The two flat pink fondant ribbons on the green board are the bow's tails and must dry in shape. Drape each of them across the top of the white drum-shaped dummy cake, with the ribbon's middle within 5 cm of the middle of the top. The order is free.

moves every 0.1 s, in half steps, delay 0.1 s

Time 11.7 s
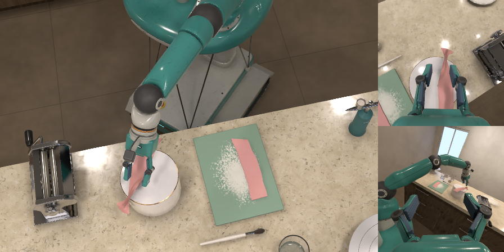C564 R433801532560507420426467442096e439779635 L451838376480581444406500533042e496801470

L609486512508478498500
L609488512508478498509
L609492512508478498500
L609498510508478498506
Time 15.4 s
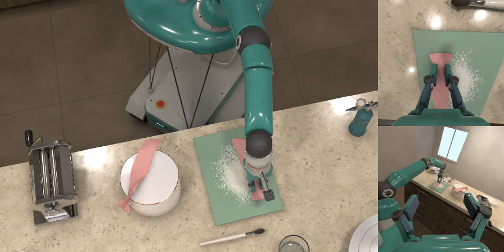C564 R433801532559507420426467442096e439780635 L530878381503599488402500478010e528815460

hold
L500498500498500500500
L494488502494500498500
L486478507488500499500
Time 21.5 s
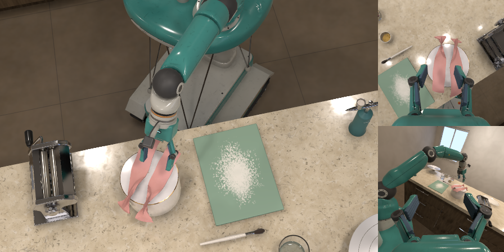C564 R433801532560507420426467442096e439780635 L464830385481586452407500537060e507791476

L516476543510500495500
L507488522506500498500
hold
L500498500
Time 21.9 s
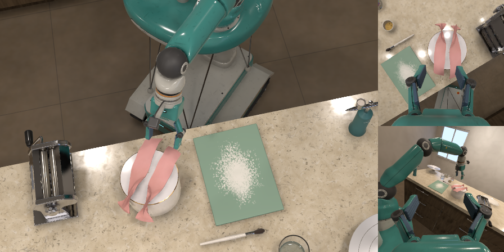C564 R433801532559507420426467442096e439780635 L467824396484589458407500537066e510786482

hold
hold
hold
hold
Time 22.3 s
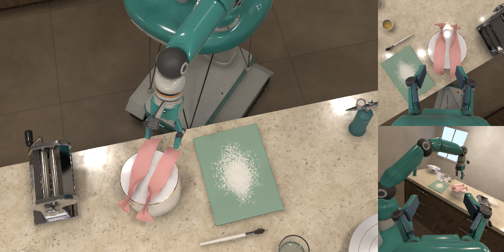C564 R433801532559507420426467442096e439780635 L467824396484590459407500537066e510786482

hold
hold
hold
hold
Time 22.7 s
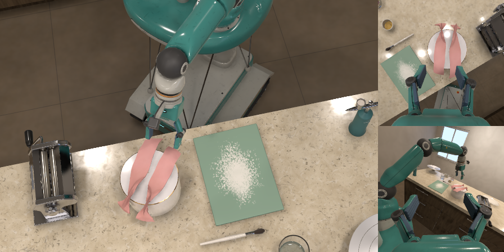C564 R433801532559507420426467442096e439780635 L467824395484590459407500537066e510786482

hold
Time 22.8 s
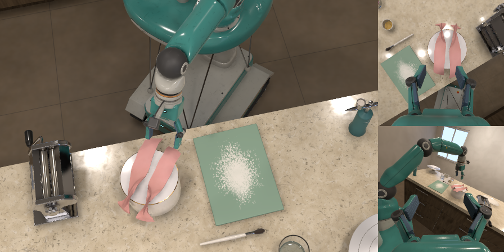C564 R433801532559507420426467442096e439780635 L467824395484590459407500537066e510786482

hold
hold
hold
hold
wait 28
done
